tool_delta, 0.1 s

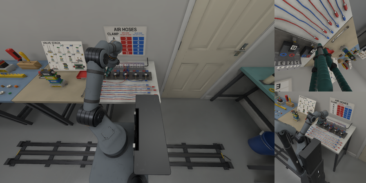R -291 567 651, -48 87 7, -18 -1 -98, 22. Base. Head -89 52. Camera 1542, 0 79 62, 100 0 0

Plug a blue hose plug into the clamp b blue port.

R493514530490484525500 B500500500 E501500
